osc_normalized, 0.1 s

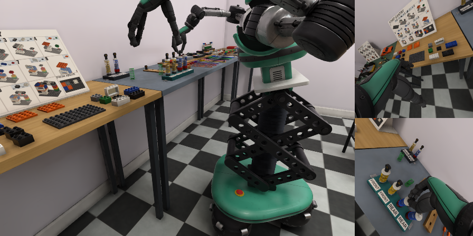R 486 -173 936, -1 1 -100, 99 15 -1, 3, tips 15 35 124, 24 52 125, 6 54 125, -10 41 57, -21 40 52. L 361 431 1021, -1 -1 -100, -98 -19 1, 96, tips 15 12 123, 21 -106 124, 4 -106 125, -13 -107 122, -28 -104 102. Base. Camera 139 951 1042, 29 -87 -41, -95 -30 -3

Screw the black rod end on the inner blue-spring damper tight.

[0.002, -0.004, 0.000, 0.002, 0.013, -0.341, 1.00, 0.000, 0.000, 0.000, 0.000, 0.000, 0.000, 0.000, 0.000, 0.000, -0.006, 0.005, -0.002, 0.000, 0.000, 0.000, 0.000, 0.000, 0.000, 0.000, 0.000, 0.000, -1.00, 0.000, 0.000, 0.000, 0.000, 0.000, 0.000, 0.000, 0.000, 0.000, 0.000, 0.000, 0.000, 0.000, 0.000, 0.000, 0.000, 0.000, 0.000]
